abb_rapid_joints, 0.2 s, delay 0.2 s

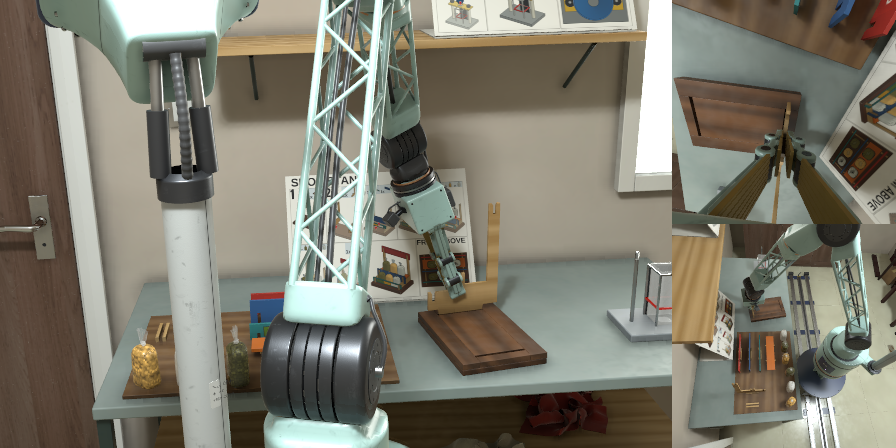R joints 53 26 124 -44 27 -78, 338 -589 84, -15 -32 -94, 90 -44 0, 5. Torso joints 16. Base. Camera -755 611 743, 74 -60 -31, -64 -77 -3
MoveAbsJ [53.3,26.4,123.9,-44.0,26.7,-77.9], vmax, fine, tool0;
g_MoveTo 4.8;
Set_torso [16.4];
Set_base [0.0,0.0,0.0];

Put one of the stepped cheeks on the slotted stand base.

MoveAbsJ [53.5,26.2,123.8,-42.3,26.9,-79.9], vmax, fine, tool0;
g_MoveTo 0.2;
Set_base [0.1,0.1,0.0];
